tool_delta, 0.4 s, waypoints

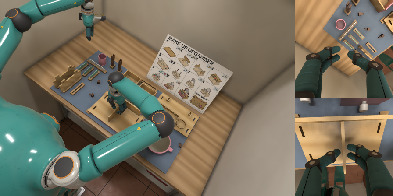R 4 934 507, 6 100 -5, 83 -8 -55, 15, tips 0 -16 145, 12 16 146, -12 16 146. L -173 775 843, -1 100 0, 8 0 -100, 16, tips 0 17 145, 12 -16 146, -12 -16 146. Base. Camera 1020, 15 84 53, 98 -17 0

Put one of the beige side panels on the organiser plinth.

R500468447499500500502t500499501i500501500m500501500 L500499500500500501499t500499500i500500500m500501500 B500500500
